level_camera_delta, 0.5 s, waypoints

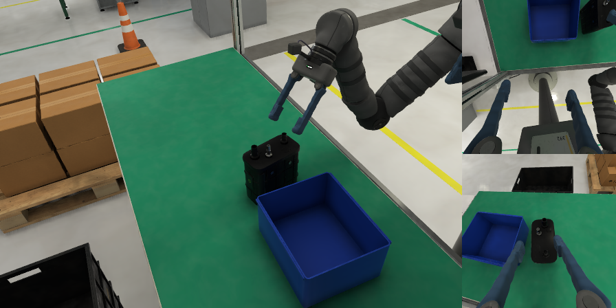R 92 565 753, -52 74 -43, -64 0 77, 66. L 393 380 536, 0 100 0, -15 0 99, 124. Camera 1612, -6 66 75, 100 9 0

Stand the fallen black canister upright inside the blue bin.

R496538505501511499558 L500500500500500500500
